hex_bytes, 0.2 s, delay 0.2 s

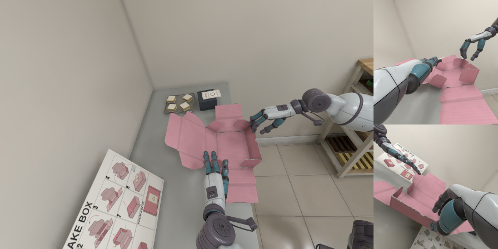R 236 658 578, -49 87 4, -87 -49 7, 26, tips 22 35 154, 30 81 154, 6 81 155. L 25 668 326, 21 86 47, 22 43 -88, 35, tips 73 -128 91, 37 -177 119, 6 -189 126. Base. Camera 1549, -12 69 71, 99 17 0

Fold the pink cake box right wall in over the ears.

80680E8EA800800800DCE8018267FC8007D97FC8007F27F9800800800800800800B5680C802803800800800800800800800800800
